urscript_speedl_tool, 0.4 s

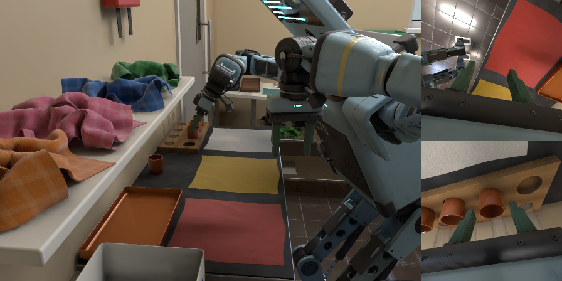R -65 432 1355, -47 88 7, -15 0 -99, 61. L 175 310 788, 0 100 -1, -100 0 -7, 59. Base. Camera 498, 0 34 94, 100 1 0

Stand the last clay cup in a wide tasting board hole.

speedl(in_tool([-0.004, 0.057, -0.115, -0.01, -0.02, -0.04]), a=5) # right
rq_move(113) # right
speedl(in_tool([0.000, 0.000, 0.000, 0.00, 0.00, 0.00]), a=5) # left
rq_move(118) # left
set_base([0.000, 0.000, 0.000])
